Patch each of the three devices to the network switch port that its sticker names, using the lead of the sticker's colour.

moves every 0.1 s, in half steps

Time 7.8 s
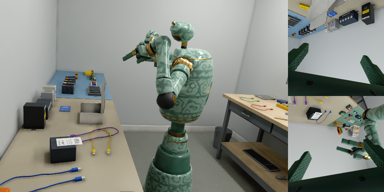C515 R502536634476549416593489466110e503550738 L483543582431554547437486424110e532577525

hold
L501498501
L501498504500502500500
L501496510501506501500
L500496518504510502500e500498500
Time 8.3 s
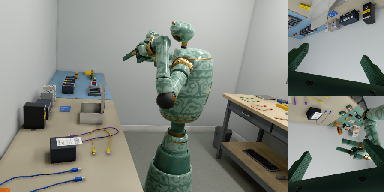C515 R502536634476549416593489466110e503550738 L483542582431554548436486424110e531577525

L501494528506512500500e502494496
R503498500 L502490536507516499500e499490496
L506486543511520501500e499492499
L508484551516522500500e496492498
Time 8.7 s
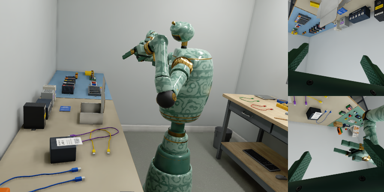C515 R502536634476549416593489466110e503550738 L483541589436552557429489430110e532575524

L512482559519524497500e495492497
L516476563523528496500e495488497
L522472566529530493500e496490498
L527464570535532488500e495492497
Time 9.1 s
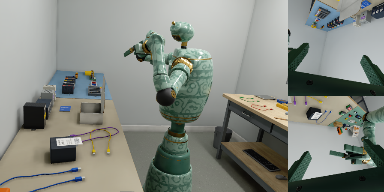C515 R502536634476549416593489466110e503550738 L487536603452542577416503446110e531572523

L531456568541532483500e496486498
L532448566547530477500e496486498
L531438558551528470500e496484498
L525428550557524462500e496486498
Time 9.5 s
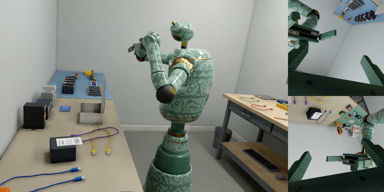C515 R503536634476549416593489466110e503550738 L493526616475521594410531469110e530568522

L515420538562520455500e497488497
L497414524564516449500e497484497
L475412508567512440500e497484497
L451418493569504433500e500484497
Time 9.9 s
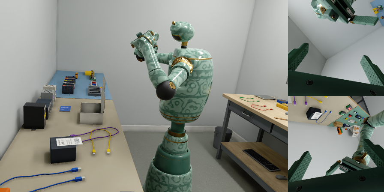C515 R502536634476549416593489466110e503550738 L492509621487485598427568501110e529564521

L423430477568498426500e500484497
L397448463567492422500e502484496
L375472450566484415500
L359504438566478409500
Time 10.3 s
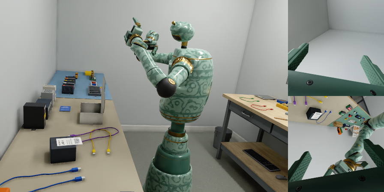C515 R503536634476549416593489466110e503550738 L472499615464455582472589537110e529560520

L353536428565476405500
L352572420564472400500
L360604415563470399500
L379634415560466399500e496492498
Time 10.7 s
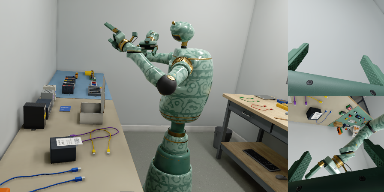C515 R502536634476549416593489466110e503550738 L446509602426461556514571569110e529558520

L401658419558464400500e493490501
L429670424554460404500e490490504
L460672428548458409500e491490502
L488672436542456415500e491492502
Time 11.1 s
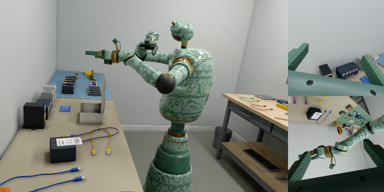C515 R502536634476549416593489466110e503550738 L427542586403507525526522594110e528556520

L509662441534456421500e490494504
L529646448528456427500e490494504
L543630452521458433500e490496504
L552612456515460441500e491494502
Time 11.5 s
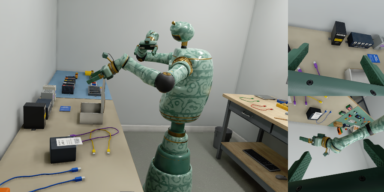C515 R502536634476549416593489466110e503550738 L432577572419559501494490599110e527555521

L556598461510464448500e493498504
L557580465505468455500e494496502
L554564471502472460500e496498501
L548548473501476467500e494496502
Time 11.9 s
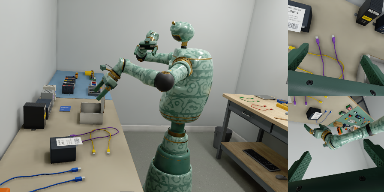C515 R503536634476549416593489466110e503550738 L443595565444582487468492594110e526554521

L541536480499482472500e496498501
L532526485500486479500e496498501
L523518490500490484500e496498501
L515510492498494491500
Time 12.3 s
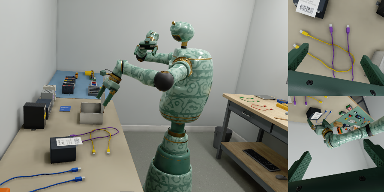C515 R502536634476549416593489466110e503550738 L450601561459589481457499590110e525553521

hold
hold
hold
R500512518506494500495 L486518505500496500481
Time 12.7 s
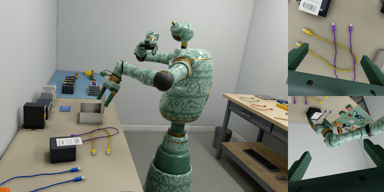C515 R503536634476549416593489466110e503550738 L451601561461590480456500590110e525553521

R501528537513488502485 L468538509500494500460
R498546558520482501500 L452558516501492501471
R497556572525478501490 L444566518500492503474
R497560581528476502500 L440572516500490503500
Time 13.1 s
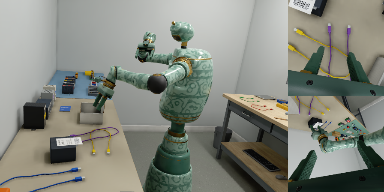C515 R502545645485559421597493476085e507552748 L442612563461590478451500587044e517559526

R498562582531476502490 L440572516500490503492
R498562582531474502500 L440572516498490504500
R498562582528474502490 L440574516498492504500
R498562585528474502500 L441572518498492504500
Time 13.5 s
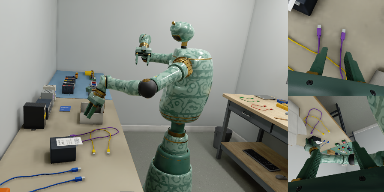C515 R502556660496573432600497491065e516553760 L431626566462589475446500584036e508569536

R498562585531474502490 L444566518498492504500
R498560585531474502500 L454554514500492503500
R498560585531476502490 L465540509
R498560585530476503500 L481522503499498501500
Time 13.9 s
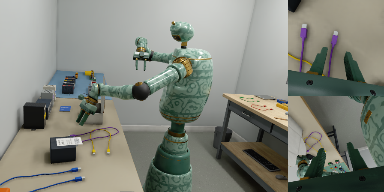C515 R502571680508587451599498511045e523550769 L420640570463589473441500581036e501575547

R496560586531474505493
R494560586529474506500
R494560586529474509500
R492560587528474513500
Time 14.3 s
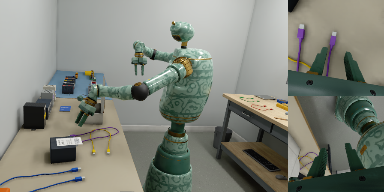C515 R501584698512595471596497528038e530548774 L420641570462588472441500580036e500576548

R492560587526474514500
R491558586524474518500
R488558583523474520497
R488556583523474520500
